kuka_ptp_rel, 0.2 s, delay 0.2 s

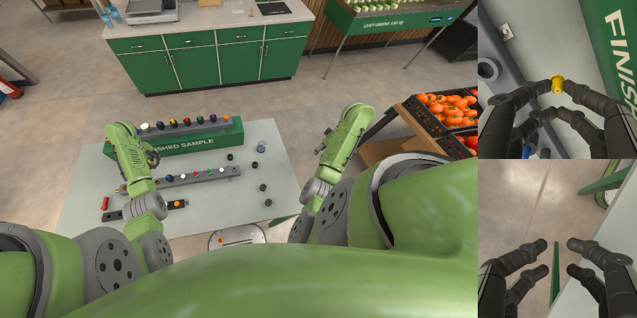R joints 41 -5 52 67 118 151 -38, 404 -477 971, 0 0 -100, -42 91 0, 22, tips 18 -19 146, 18 19 147, -18 19 146, -18 -19 146. L joints 19 5 40 59 133 129 -90, 527 347 914, 1 0 -100, 91 -42 1, 9, tips 18 12 146, 18 -13 146, -18 -6 143, -18 6 144. Torso joints 804. Base. Head -10 62. Camera 97 -11 1632, 46 -8 -88, -18 -98 0

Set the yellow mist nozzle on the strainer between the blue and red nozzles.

R: PTP_REL {A1 -0.05, A2 -0.02, A3 0.09, A4 -0.04, A5 -0.08, A6 0.08, A7 -0.02}
R: GRIP(22.1)
L: PTP_REL {A1 -4.37, A2 -7.41, A3 4.56, A4 5.43, A5 -4.24, A6 5.47, A7 4.04}
L: GRIP(0.0)
